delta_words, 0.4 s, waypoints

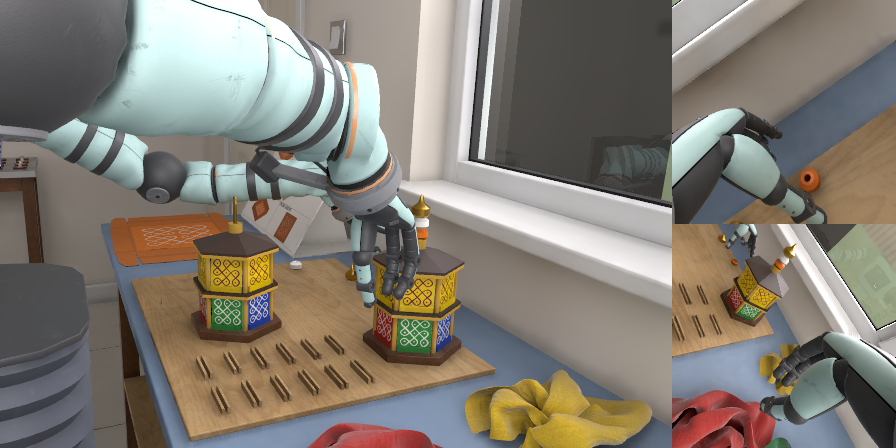R 52 206 551, 0 100 0, 65 0 76, 23, tips 12 21 105, 18 57 105, 4 57 105. L 97 347 1047, 11 97 -24, -91 0 -42, 59, tips 12 10 103, 13 -87 104, 5 -36 65. Base. Camera 415, 1 25 97, 100 -3 0

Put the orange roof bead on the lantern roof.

R right 0 open 1t500500500i500500500m500500500 L down 12 near 1 close 17t500488501i499513501m500499497 B500500500
